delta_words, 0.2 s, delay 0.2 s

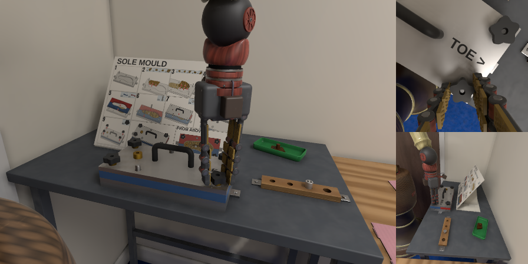R 47 244 424, 0 100 0, 95 0 33, 34. Camera 320, 1 35 94, 100 -3 0

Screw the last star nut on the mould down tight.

R right 1 up 1 near 2 ccw 1 open 10
